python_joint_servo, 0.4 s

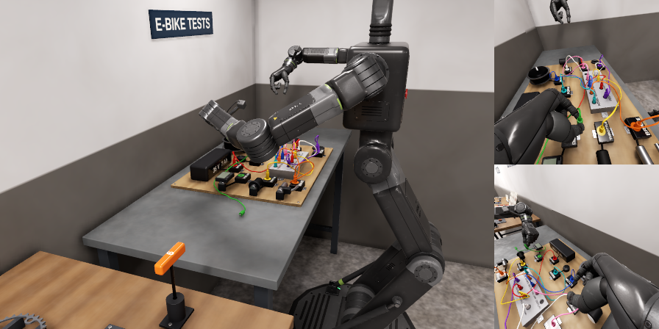R joints 86 78 -86 78 136 -73 -25, 429 -400 1113, -29 50 -82, 86 50 0, 12, tips 15 28 124, 15 66 125, 6 43 74, -10 40 66, -21 39 59. L joints 56 26 -59 79 101 -79 -27, 417 36 971, -49 -11 -86, -22 98 0, 0, tips 14 -36 124, 16 -59 125, 6 -45 63, -10 -43 56, -22 -42 51. Torso joints 388. Base. Camera -79 1299 1421, 35 -87 -35, -93 -37 -2
right.servo_j([1.502, 1.364, -1.497, 1.369, 2.374, -1.273, -0.445])
right.gripper.move(0.012)
right.move_thumb(0.015, 0.028, 0.124)
right.move_index(0.015, 0.066, 0.125)
right.move_middle(0.006, 0.043, 0.074)
right.move_ring(-0.010, 0.040, 0.066)
right.move_little(-0.021, 0.039, 0.059)
left.servo_j([0.982, 0.460, -1.037, 1.370, 1.766, -1.386, -0.469])
left.gripper.move(0.000)
left.move_thumb(0.014, -0.036, 0.124)
left.move_index(0.016, -0.059, 0.125)
left.move_middle(0.006, -0.045, 0.063)
left.move_ring(-0.010, -0.043, 0.056)
left.move_little(-0.022, -0.042, 0.051)
torso.move(0.388)
base.move(0.000, 0.000, 0.000)

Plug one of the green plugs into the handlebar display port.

right.servo_j([1.503, 1.366, -1.497, 1.374, 2.374, -1.272, -0.443])
right.move_thumb(0.015, 0.027, 0.124)
right.move_index(0.015, 0.067, 0.125)
right.move_little(-0.021, 0.040, 0.059)
left.servo_j([1.044, 0.233, -1.037, 0.878, 1.759, -1.416, -0.698])
left.move_thumb(0.017, -0.061, 0.114)
left.move_index(0.020, -0.036, 0.114)
left.move_ring(-0.011, -0.043, 0.056)
left.move_little(-0.021, -0.041, 0.052)
